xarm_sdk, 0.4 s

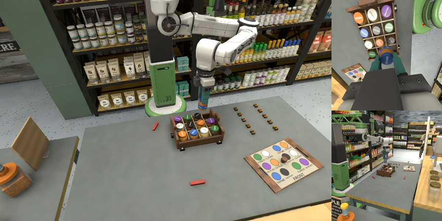R 606 98 189, 0 -1 -100, -100 1 0, 35. Base. Camera 1214 -148 689, -75 9 -66, 17 98 -7
arm.set_servo_cartesian([605.9, 97.9, 189.3, -179.8, -0.4, -90.5])
arm.set_gripper_position(315)
base.move(0.0, 0.0, 0.0)

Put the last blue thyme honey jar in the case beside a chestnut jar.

arm.set_servo_cartesian([583.9, 135.9, 145.1, -179.9, -0.2, -90.5])
arm.set_gripper_position(225)
